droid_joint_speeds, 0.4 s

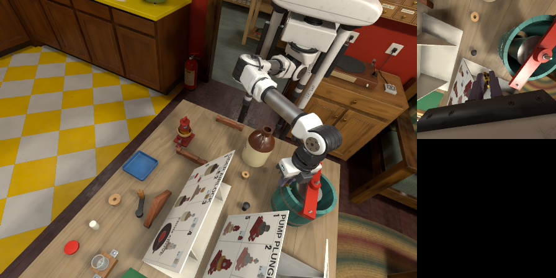R joints 36 104 -88 84 -76 94 15, 805 70 1041, -1 0 -100, -55 84 0, 14. Torso joints 663. Base. Camera 1208 -119 1613, -62 -14 -77, -35 93 11

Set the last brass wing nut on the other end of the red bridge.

[-0.55, -0.05, -0.13, -0.41, -0.06, -0.03, 0.15, 1.00, 0.000, 0.000, 0.000, 0.000]
